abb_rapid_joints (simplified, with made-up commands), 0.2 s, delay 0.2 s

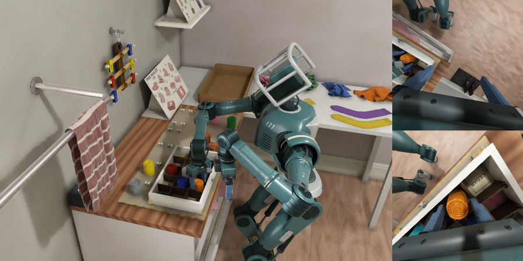R joints 83 3 -89 83 -97 90 -49, 428 66 80, 0 0 -100, 78 63 0, 61. L joints 113 72 -82 115 -69 113 -132, 351 328 290, -1 -1 -100, 0 100 -1, 110. Torso joints 373. Base. Camera 560 1368 1210, -8 -84 -54, -100 9 0
T_ROB_R: MoveAbsJ [83.4,3.1,-89.2,83.5,-96.5,89.8,-48.6], v10, fine, tool0;
T_ROB_R: g_MoveTo 61.0;
T_ROB_L: MoveAbsJ [112.8,72.0,-82.4,114.9,-69.3,113.2,-132.2], v10, fine, tool0;
T_ROB_L: g_MoveTo 110.0;
Set_torso [372.5];
Set_base [0.0,0.0,0.0];

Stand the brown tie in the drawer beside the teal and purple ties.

T_ROB_R: MoveAbsJ [86.7,6.9,-86.3,88.1,-93.3,93.3,-47.0], v200, fine, tool0;
T_ROB_L: MoveAbsJ [112.8,71.9,-82.4,114.9,-69.3,113.2,-132.1], v10, fine, tool0;
